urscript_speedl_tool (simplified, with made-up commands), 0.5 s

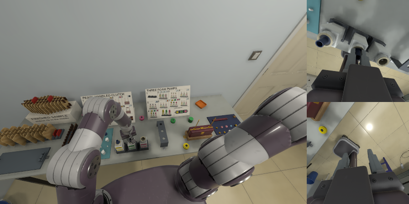R 435 611 204, 0 100 0, 90 0 -44, 53. L -165 767 359, 0 100 -1, 93 0 36, 16. Base. Camera 913, 0 72 69, 100 0 0

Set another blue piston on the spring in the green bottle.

right: speedl(in_tool([0.000, 0.000, 0.000, 0.00, 0.00, 0.00]), a=5)
right: rq_move(112)
left: speedl(in_tool([0.000, 0.000, -0.006, 0.00, 0.00, 0.00]), a=5)
left: rq_move(179)
set_base([0.000, 0.000, 0.000])
